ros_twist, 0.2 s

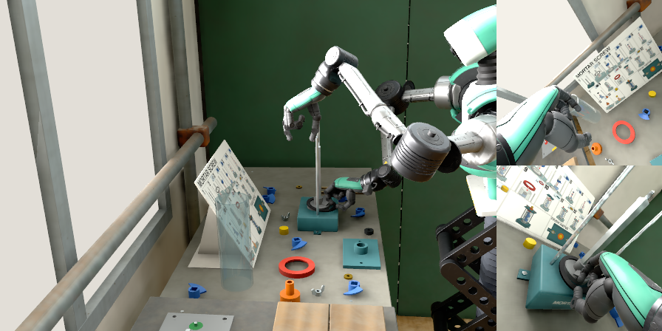R 474 -133 61, 42 -15 -90, 85 -28 44, 2, tips 18 34 107, 18 57 108, 6 44 66, -10 42 59, -21 40 54. L 521 203 394, 0 0 -100, -100 0 0, 27, tips 15 -18 124, 15 -76 125, 6 -43 74, -10 -40 66, -21 -39 60. Base. Camera 284 1599 795, 25 -91 -32, -97 -25 -5

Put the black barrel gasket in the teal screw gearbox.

right_twist: {linear: {x: -0.056, y: 0.017, z: 0.028}, angular: {x: 0.04, y: 0.20, z: 0.00}}
right_gripper: {position: 0.010}
right_thumb: {thumb_x: 0.000, thumb_y: -0.012, thumb_z: 0.004}
right_index: {index_x: -0.004, index_y: 0.026, index_z: -0.001}
right_middle: {middle_x: 0.000, middle_y: -0.001, middle_z: 0.010}
right_ring: {ring_x: 0.000, ring_y: -0.003, ring_z: 0.016}
right_little: {little_x: -0.002, little_y: 0.000, little_z: 0.010}
left_twist: {linear: {x: 0.000, y: 0.000, z: 0.000}, angular: {x: 0.00, y: 0.00, z: 0.00}}
left_gripper: {position: 0.028}
left_thumb: {thumb_x: 0.000, thumb_y: 0.000, thumb_z: 0.000}
left_index: {index_x: 0.000, index_y: 0.000, index_z: 0.000}
left_middle: {middle_x: 0.000, middle_y: 0.000, middle_z: 0.000}
left_ring: {ring_x: 0.000, ring_y: 0.000, ring_z: 0.000}
left_little: {little_x: 0.000, little_y: 0.000, little_z: 0.000}
cmd_vel: {linear: {x: 0.000, y: 0.000}, angular: {z: 0.00}}
